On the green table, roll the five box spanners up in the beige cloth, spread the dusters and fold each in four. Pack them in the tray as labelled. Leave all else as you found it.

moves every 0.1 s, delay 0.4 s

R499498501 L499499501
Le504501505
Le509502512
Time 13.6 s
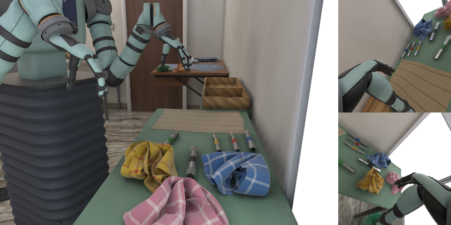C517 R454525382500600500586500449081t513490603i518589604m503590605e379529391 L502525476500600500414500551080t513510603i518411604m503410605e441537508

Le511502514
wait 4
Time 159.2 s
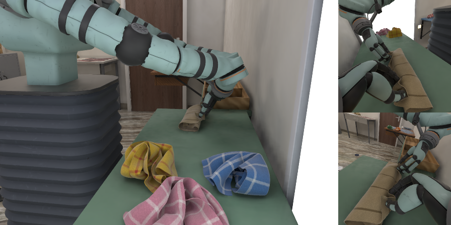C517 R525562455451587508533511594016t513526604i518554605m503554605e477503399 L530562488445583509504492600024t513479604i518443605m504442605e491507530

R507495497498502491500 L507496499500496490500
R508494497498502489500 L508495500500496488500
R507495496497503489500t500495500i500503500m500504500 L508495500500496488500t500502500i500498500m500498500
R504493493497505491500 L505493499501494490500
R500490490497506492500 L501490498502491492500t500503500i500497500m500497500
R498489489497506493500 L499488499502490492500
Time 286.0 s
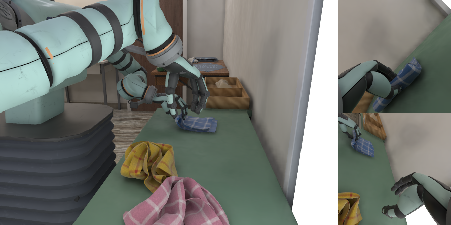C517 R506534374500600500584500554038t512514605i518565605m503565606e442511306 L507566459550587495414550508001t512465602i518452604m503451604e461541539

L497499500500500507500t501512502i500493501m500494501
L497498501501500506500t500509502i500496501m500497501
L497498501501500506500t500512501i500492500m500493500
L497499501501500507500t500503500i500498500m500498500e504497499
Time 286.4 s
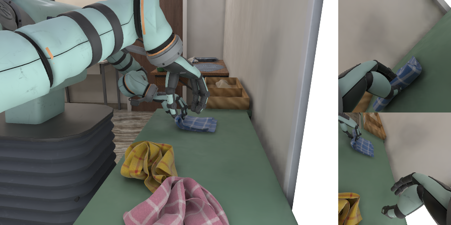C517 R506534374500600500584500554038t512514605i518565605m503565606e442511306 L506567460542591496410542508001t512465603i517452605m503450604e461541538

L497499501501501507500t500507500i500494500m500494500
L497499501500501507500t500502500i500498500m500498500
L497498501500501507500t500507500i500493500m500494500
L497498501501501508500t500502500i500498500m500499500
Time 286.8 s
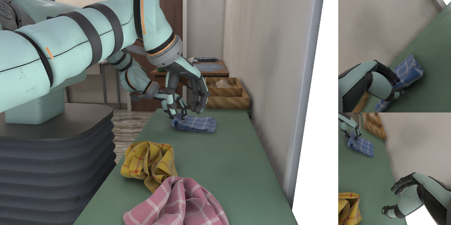C517 R506534374500600500584500554038t512514605i518565605m503565606e442511306 L505567460532595497406533508020t513477605i517445605m503444605e461541537

L497499501501502508500t500506500i500494500m500494500
L497497500501502507500t500502500i500498500m500498500
L498490500501502506500t500507500i500494500m500493500
L499484500501502506500t500502500i500499500m500498500
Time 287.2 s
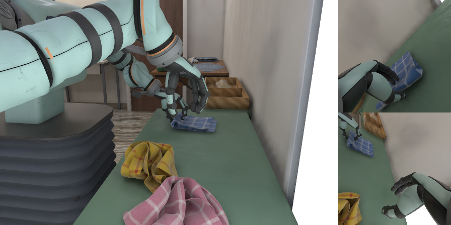C517 R506534374500600500584500554038t512514605i518565605m503565606e442511306 L503567460522598498403522510030t512482605i517439605m503439605e463540537

L500481499501502506500t500506500i500494500m500494500e501510490
L502481499501502505500t500502500i500498500m500499500e486531477
L509488500500502504500t500507500i500493500m500494500e490524480
L516494500501502502500t500502500i500498500m500498500e505505491
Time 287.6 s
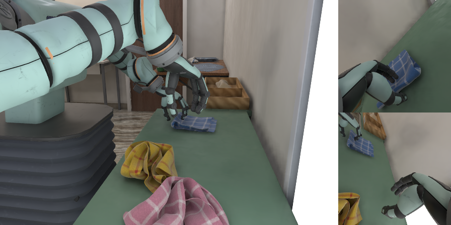C517 R506534374500600500584500554038t512514605i518565605m503565606e442511306 L502564460511599499402511513040t512487605i517435605m503434605e465539537

L519496499501502501500t500506500i500494500m500494500
L520497499500502502500t501503500i500498500m500497500
L520496499500502502500t501504500i500496500m500496500
L518496499500502502500
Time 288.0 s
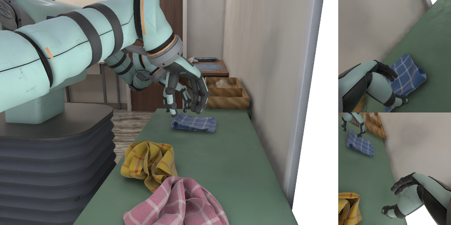C517 R506534374500600500584500554038t512514605i518565605m503565606e442511306 L505558460503600499401503517049t512492605i518429606m503430605e464546530

L511497499t500502500
hold
L499498501500500499500
hold
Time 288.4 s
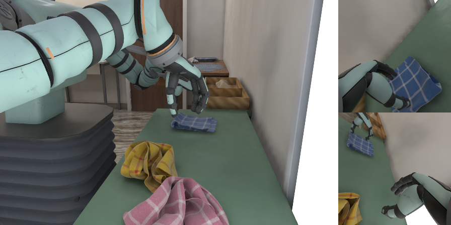C517 R506534374500600500584500554038t512514605i518565605m503565606e442511306 L515557459499600500402499521058t513496605i518425606m503425605e469543529

L499500500
L501506500500501500500
L503511500500502500500
L504513499500502499500
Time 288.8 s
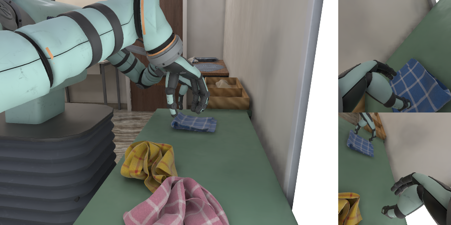C517 R506534374500600500584500554038t512514605i518565605m503565606e442511306 L516557459500600500402500521060t513497605i518424606m503425605e469543529

L503513499500502499500
L501511500
L500508501
L500507501
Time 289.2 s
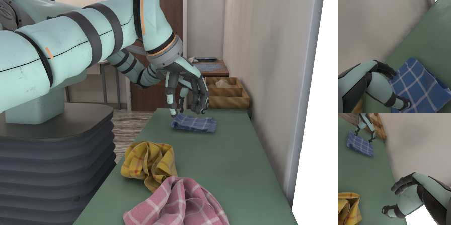C517 R506534374500600500584500554038t512514605i518565605m503565606e442511306 L518562459500600500403500523060t513497605i518424606m503425605e468544529

L499507500
hold
L499500500
hold
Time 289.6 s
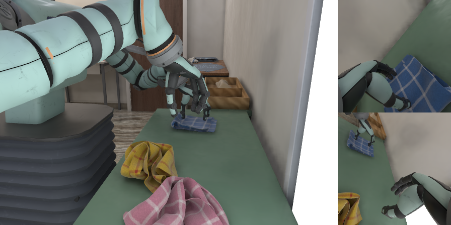C517 R506534374500600500584500554038t512514605i518565605m503565606e442511306 L518566459500600500403500524060t513497605i518424606m503425605e466545529

hold
hold
L499500501
L499501501
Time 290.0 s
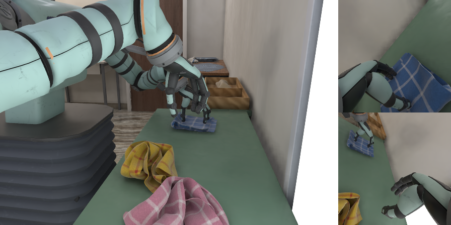C517 R506534374500600500584500554038t512514605i518565605m503565606e442511306 L518568459500600500403500524060t513497605i518424606m503425605e465546529

L499502500
L499502500
L499502501
Lt500498500i500502500m500502500
Lt500495500i500503500
L500502500t501483499i500511500m500506500
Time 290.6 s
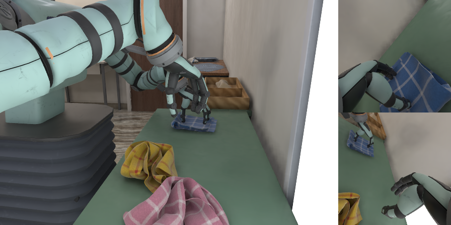C517 R506534374500600500584500554038t512514605i518565605m503565606e442511306 L518569459501600500403501524060t513497605i518424606m503424605e464546530

Lt502472496i500518499m500510499
L499501501t502472495i500519498m500512499
Lt501482496i500515498m500511499
Lt500495499m500508500
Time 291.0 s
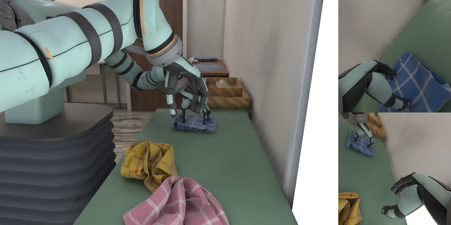C517 R506534374500600500584500554038t512514605i518565605m503565606e442511306 L518569459501600500403501524054t513493605i517427605m503426605e464546530

Lt499505502i500501500m500502501
L499501500t499515503i500492501m500494501
Lt499520503i500487501m500491501
Lt499519502i500487501m500490501
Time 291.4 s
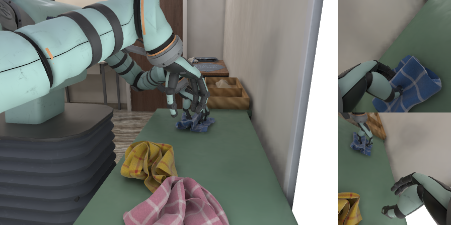C517 R506534374500600500584500554038t512514605i518565605m503565606e442511306 L519569459501600500403501524014t514469601i518444604m503440604e464546530

L500501501t499515501i500488501m500492501
Lt500512500i500492500m500494501
Li501494500
Lt500501500i501500500m500501501
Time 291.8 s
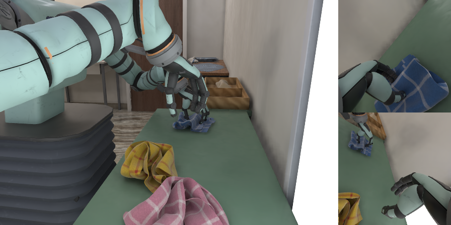C517 R506534374500600500584500554038t512514605i518565605m503565606e442511306 L518569459501600500403501524039t513485604i517435605m503433605e465546529

Lt501489499i500505500m500502500
Lt501476497i499513499m500506499
Lt502467492i499520497m500510498
Lt502472492i500519496m500510498
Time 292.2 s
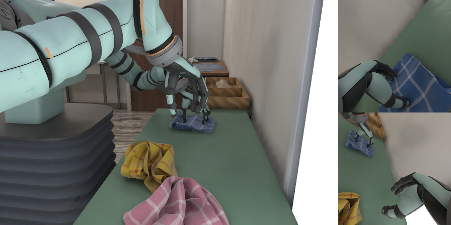C517 R506534374500600500584500554038t512514605i518565605m503565606e442511306 L519569459501600500403501524052t513494604i518429605m503430605e465546529

L499502501t501488497i500511498m500507500
Lt500501502i500504500m500504501
L499501500t499506503i500502500
Lt499506503i500501500
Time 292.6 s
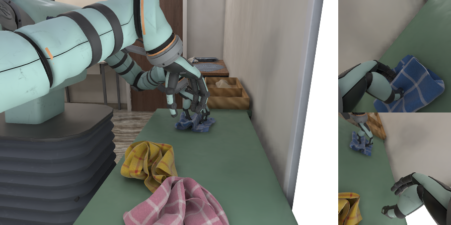C517 R506534374500600500584500554038t512514605i518565605m503565606e442511306 L519569459501600500403501524010t514465599i517445603m503440603e465546529

Lt499508503i500498501m500499501
Lt499513503i500494501m500496501
Lt499516502i500491501m500494501
Lt500514501i501490501m500494501
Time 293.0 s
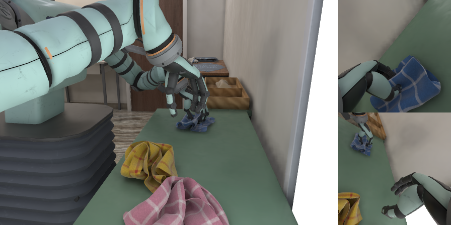C517 R506534374500600500584500554038t512514605i518565605m503565606e442511306 L519569459501600500403501524009t514467601i517446604m503443604e465546529

L500502501t500512501i501491501m500494501
Lt500510501i501492501m500495501
Li500493501
Lt500501501i500498501m500500501
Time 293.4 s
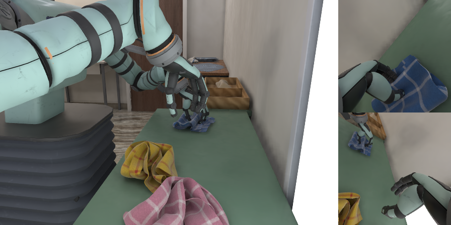C517 R506534374500600500584500554038t512514605i518565605m503565606e442511306 L519569459501600500403501524029t513481604i518440604m503438604e465546529

Lt500492499i500503500
L500502500t501482497i500510499m500504500
Lt502474493i499515496m500507498
L499501501t503475492i499517496m500509498
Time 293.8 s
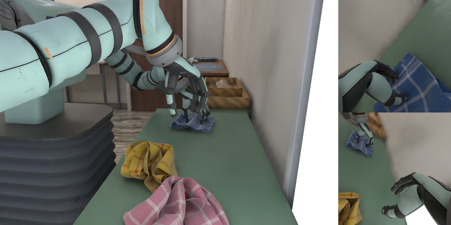C517 R506534374500600500584500554038t512514605i518565605m503565606e442511306 L519569459501600500403501524036t513486604i518437605m503436605e465546529

L498501501t501486496i500511497m500507499
Lt500498500i500504499m500503500
L499501500t499501501i500503500m500501501
Lt499503502i500502501
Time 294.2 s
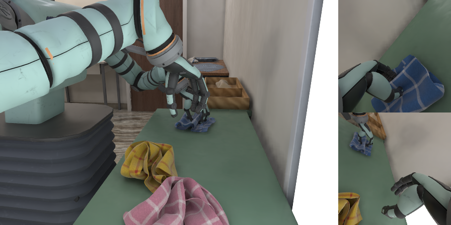C517 R506534374500600500584500554038t512514605i518565605m503565606e442511306 L519569459501600500403501524006t514465600i517448603m503443603e465546529

Lt499505502i500500501m500500501
L499502501t499505502
Lm500500501
Lt500503501i500498501
Lt500504501m500499501
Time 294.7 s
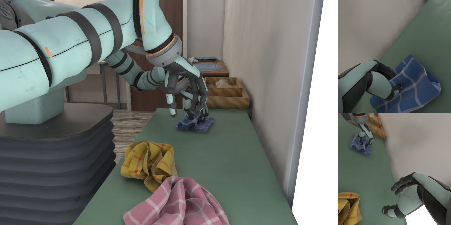C517 R506534374500600500584500554038t512514605i518565605m503565606e442511306 L519569459501600500403501524008t513468602i517449604m503446604e465546529

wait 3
Lt500503501i500498501
Lt500502501
L499502501t500497500i500501500m500501500
L499501501t501493498i500504499m500502500
Lt501491497i500505498m500503499
Lm500503499
Li500504499
Lm500502500
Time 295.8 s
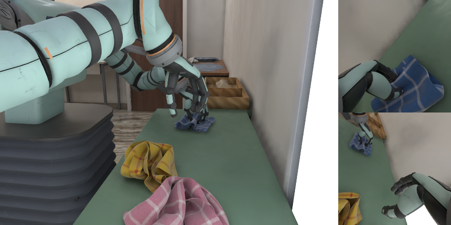C517 R506534374500600500584500554038t512514605i518565605m503565606e442511306 L519569459501600500403501524009t513470603i517449604m503446604e465546529

hold
Lt500494498
hold
Li500504499
Lm500502500
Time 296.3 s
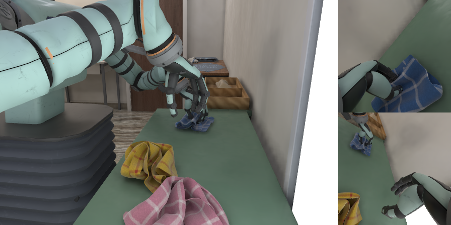C517 R506534374500600500584500554038t512514605i518565605m503565606e442511306 L519569459501600500403501524005t513467603i518451604m503449604e465546529

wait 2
L499497500t500493498
L499493500
L499491500500501501500i500505498
L499490500m500502500
L500486502501499500500i500505499
L501482503m500502499
L502480504500499500500t500493498
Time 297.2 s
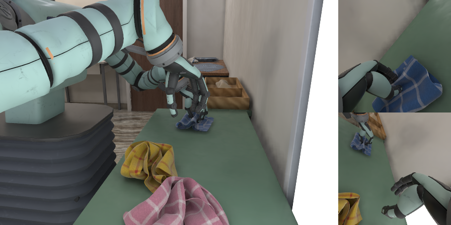C517 R506534374500600500584500554038t512514605i518565605m503565606e442511306 L519567459500600500403500525004t513467603i518451604m503449604e466545529

L503481504500498500500i499506498
L503481504
L502482504500499500500t501492497m500502499
L501487502
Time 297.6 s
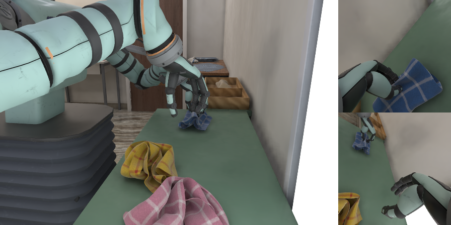C517 R506534374500600500584500554038t512514605i518565605m503565606e442511306 L520560460500600501403500523003t513467603i518451605m503450604e469543529

hold
hold
hold
hold
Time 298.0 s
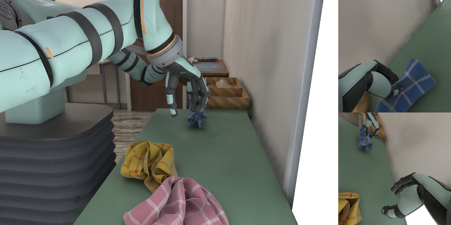C517 R506534374500600500584500554038t512514605i518565605m503565606e442511306 L521554461500600500402500522003t513467603i517451605m503450604e472540529

hold
hold
hold
hold
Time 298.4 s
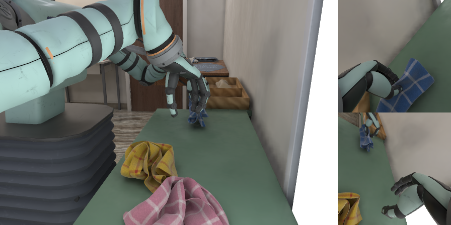C517 R506534374500600500584500554038t512514605i518565605m503565606e442511306 L521554461500600501402500522003t513467603i517451605m503450604e473540529

L500497502
L504490509500499500500
L509483516
L511480519500499500500
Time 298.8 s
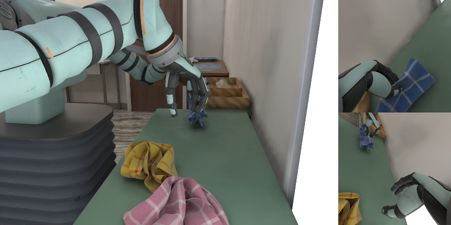C517 R506534374500600500584500554038t512514605i518565605m503565606e442511306 L521554461500600501402500522003t513467603i517451605m503450604e473540529

L512479520
L512480520500499499500
L512481520500498499500
L514487524500498499500
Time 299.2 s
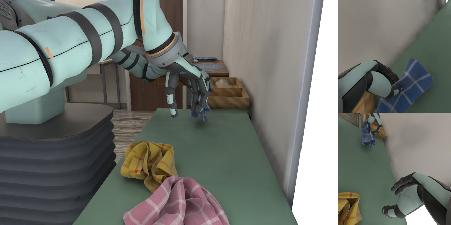C517 R506534374500600500584500554038t512514605i518565605m503565606e442511306 L525548467500600501402500520003t513467603i517451605m503450604e474535533

L516493529e491499509
L517496531500499498500
L518497531500498498500
L518497531500498498500
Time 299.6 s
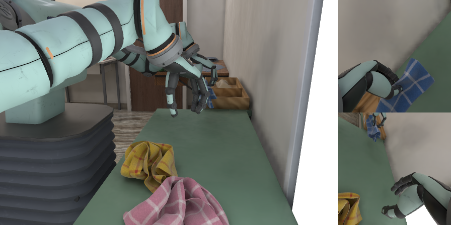C517 R506534374500600500584500554038t512514605i518565605m503565606e442511306 L531541476500600500402500518003t513467603i517451605m503450604e474530538

L517497531500498498500
L517497531500498498500
L518496531500498498500e497501502
L517497531500498498500e498502500
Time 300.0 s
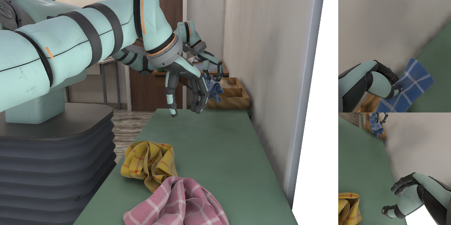C517 R506534374500600500584500554038t512514605i518565605m503565606e442511306 L540540490502600500401502516003t513467603i517451605m503450604e469529542

L517497530500498498500
L517496530
L517497530500499498500
L514499527501499498500
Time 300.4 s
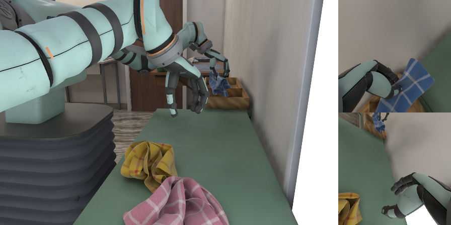C517 R506534374500600500584500554038t512514605i518565605m503565606e442511306 L549539506505600499401505513003t513467603i517451605m503450604e467529544

L511500523501499498500
L510500521500499498500
L509501521
L509501521500499499500
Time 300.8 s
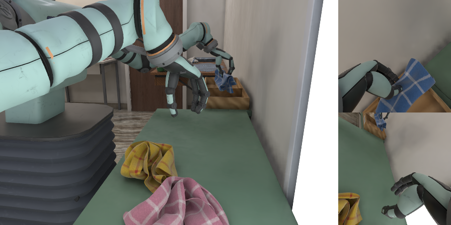C517 R506534374500600500584500554038t512514605i518565605m503565606e442511306 L556539517506600499401506512003t513467603i517451605m503450604e468527545

L509500520500498499500
L505499512
L500498503501500499500
hold
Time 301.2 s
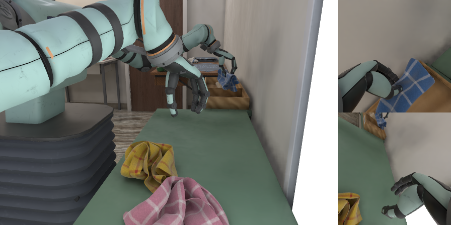C517 R506534374500600500584500554038t512514605i518565605m503565606e442511306 L561540528508600498401508511003t513467603i517451605m503450604e468526545

hold
hold
hold
hold
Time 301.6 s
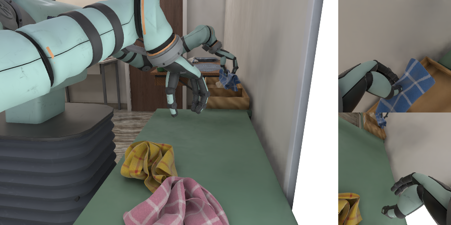C517 R506534374500600500584500554038t512514605i518565605m503565606e442511306 L562540530509600499401509510003t513467603i517451605m503450604e468526545

L499498499
hold
L499498499
hold
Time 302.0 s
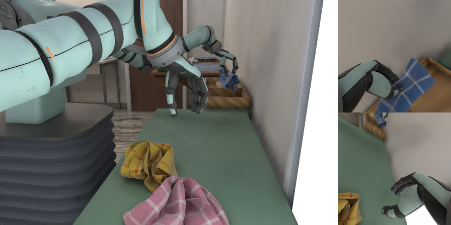C517 R506534374500600500584500554038t512514605i518565605m503565606e442511306 L562540530509600499401509510003t513467603i517451605m503450604e468526545

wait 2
L500506500500501499500e500508495
L501515500500502498500
L501518499499503498500
L500517500499504498500
L500517500500503498500
L500516500500503498500
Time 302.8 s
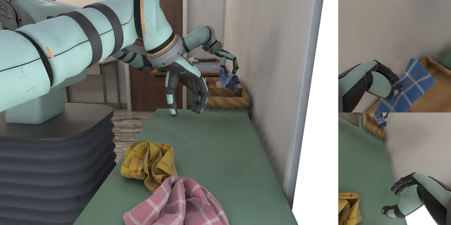C517 R506534374500600500584500554038t512514605i518565605m503565606e442511306 L563542530510600499401510511003t513467603i517451605m503450604e468529544

L496512500
L492508501500500501500
L489506501501500502500
L489506501501500502500
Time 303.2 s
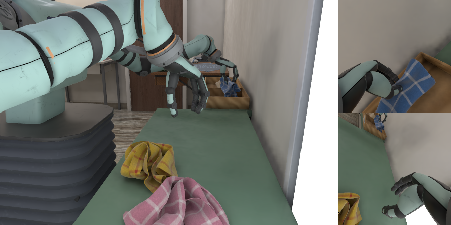C517 R506534374500600500584500554038t512514605i518565605m503565606e442511306 L564551530512599498402513516003t513467603i517451605m503450604e466533542

L491504501500500504500
L491503501501500506500
L492502501501500506500
L492502501501500506500
